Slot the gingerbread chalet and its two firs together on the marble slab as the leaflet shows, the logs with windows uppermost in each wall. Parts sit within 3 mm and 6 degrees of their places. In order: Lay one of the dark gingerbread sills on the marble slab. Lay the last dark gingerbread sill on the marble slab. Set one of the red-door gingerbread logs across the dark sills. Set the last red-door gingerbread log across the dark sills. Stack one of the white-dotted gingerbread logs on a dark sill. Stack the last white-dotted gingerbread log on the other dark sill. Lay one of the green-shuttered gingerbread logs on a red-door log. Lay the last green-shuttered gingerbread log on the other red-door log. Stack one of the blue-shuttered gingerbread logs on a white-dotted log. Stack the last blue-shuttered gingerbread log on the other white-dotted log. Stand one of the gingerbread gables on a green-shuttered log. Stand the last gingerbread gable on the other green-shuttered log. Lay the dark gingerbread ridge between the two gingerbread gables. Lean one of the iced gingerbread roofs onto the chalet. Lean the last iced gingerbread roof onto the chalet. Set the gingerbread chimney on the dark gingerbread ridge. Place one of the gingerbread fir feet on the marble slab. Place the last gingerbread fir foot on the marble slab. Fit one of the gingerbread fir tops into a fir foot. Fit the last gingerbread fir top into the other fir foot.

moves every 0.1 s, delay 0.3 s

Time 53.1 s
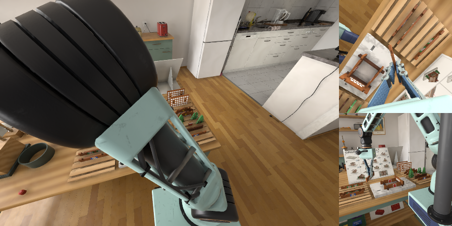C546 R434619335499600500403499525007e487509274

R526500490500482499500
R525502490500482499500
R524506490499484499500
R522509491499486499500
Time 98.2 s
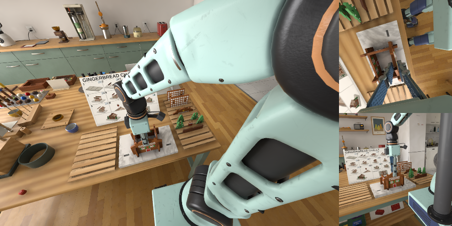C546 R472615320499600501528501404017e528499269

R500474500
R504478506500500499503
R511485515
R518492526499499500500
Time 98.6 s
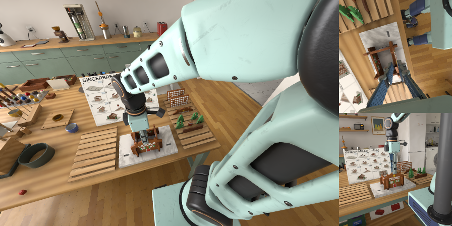C546 R472608320499600501528501404017e533499266

R526499536
R530503542
R532505544
R532506545
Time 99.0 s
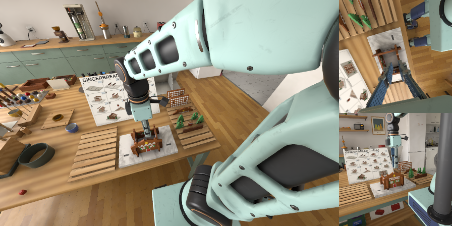C546 R478602329499600501528501404020e532499267

R532507545
R532509545501499499500
R532510545
R531511545
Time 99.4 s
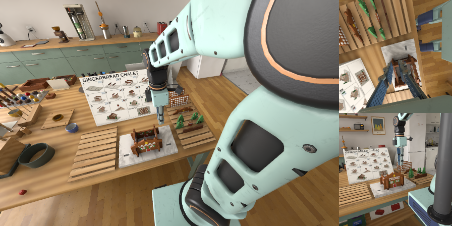C546 R492604348499600500529500404020e523500275

R531512544501500500500
R531513544e480515539
R531514544e484518541
R529516541e491520540
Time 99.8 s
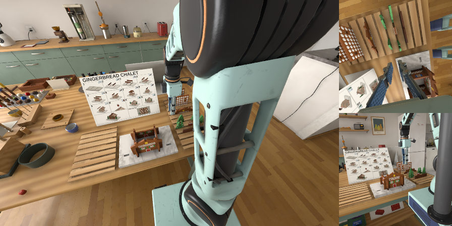C546 R506609368500600500529500404020e512504290

R526518536501499500500e496519537
R519518528e499516529
R510516516
R503511506
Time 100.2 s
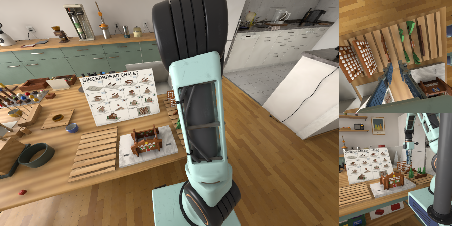C546 R520615386500600499530499404020e507512309

hold
R500501500
hold
hold
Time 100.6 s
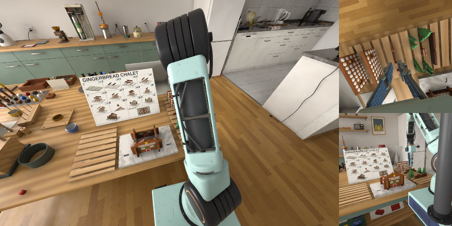C546 R524621393500600500530500405020e507516314

R499507500
R499515500
R500521500
R500521500
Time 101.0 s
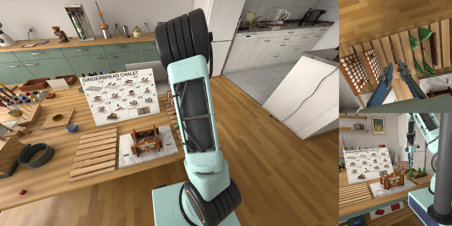C546 R524621393500600500530500405020e507516314

R500517500
R500512500501500500500
R500507500
hold
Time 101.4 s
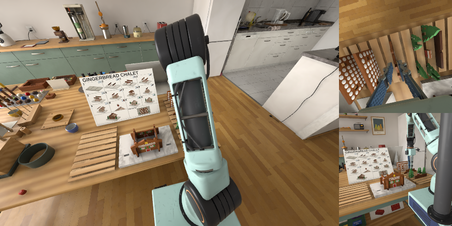C546 R524630393500600500530500405020e506518317

hold
R500499500500500500480
hold
hold
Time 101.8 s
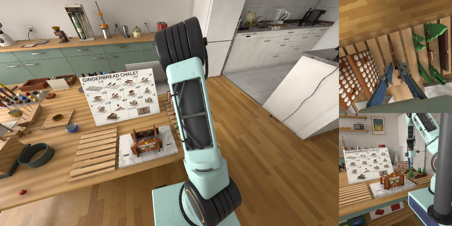C546 R524633393500600501530501405020e506519318

hold
hold
hold
R500499500
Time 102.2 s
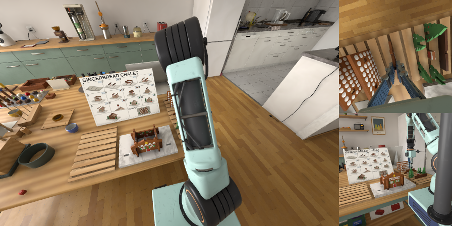C546 R524632393500600501530501405008e506519318

R500491500
R500481499
R497478496
R491479492
R480480483e494488478
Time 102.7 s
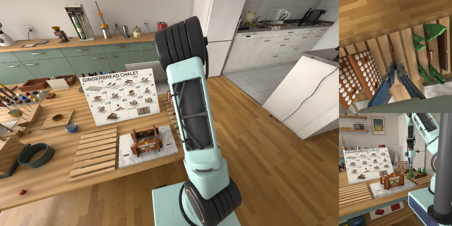C546 R524630393500600501530501405007e507517316

R471480475
R465480469499501500500
R463481467
R461484466
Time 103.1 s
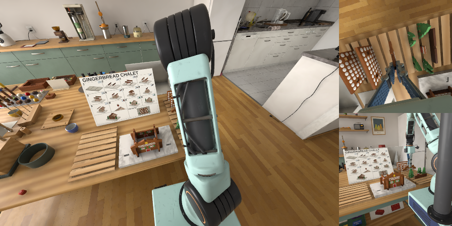C546 R518620387500600501530501405007e506511306

R461486465
R461487466499501500500
R461487466
R460489465
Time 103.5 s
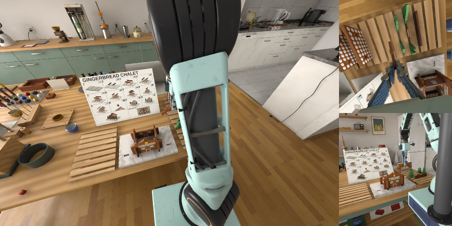C546 R503613374500600501529501404007e507506294

R460490465
R461492466
R462495467499501500500
R468500473
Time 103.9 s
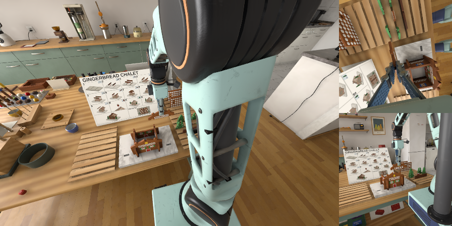C546 R484607357500600501528501404007e513501280

R476505479
R487509488
R496511496
R499508500
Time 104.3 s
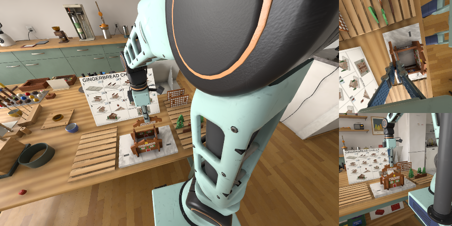C546 R470606345501600501528501404007e514501277

hold
hold
hold
R499502500501500500500
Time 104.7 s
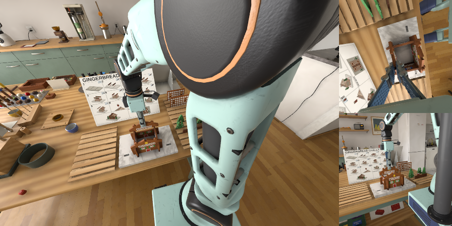C546 R466610342500600500528500404007e512501277

R499504500501499501500
R499506500
R500507500
R500507500
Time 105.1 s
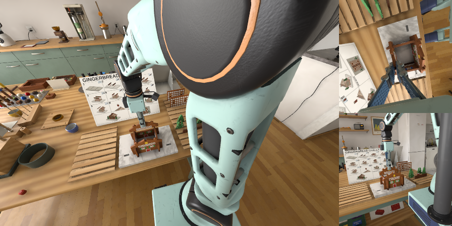C546 R466610342500600501528501404007e512501277

R500506500
R500506500e495501498
R501505500500501500500
R500503500
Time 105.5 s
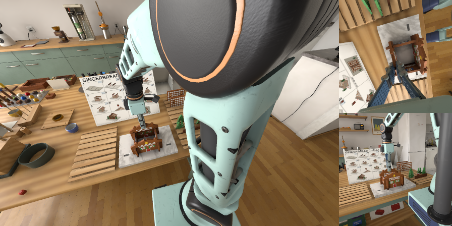C546 R466614342499600501529501404007e511501278

hold
hold
hold
R500501500500500500510
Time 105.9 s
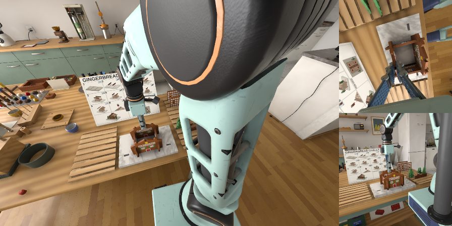C546 R466615342499600501528501404007e510502278

hold
hold
hold
R500499500
R500491500
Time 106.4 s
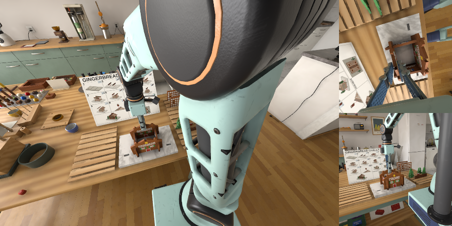C546 R466615342499600501528501404017e510502278

R501482500
R503476500
R507475502500500500503
R520480504
R532488506
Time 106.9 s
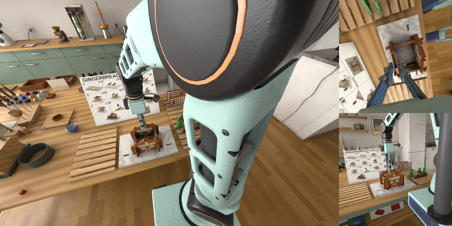C546 R466611342499600501528501404017e512501277

R543496507500499499500
R547503508
R548508509
R548512509
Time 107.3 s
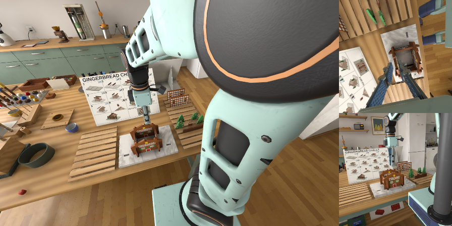C546 R474602343499600501528502404020e520500274

R549514508
R547515508500499499500
R547517509
R546518509
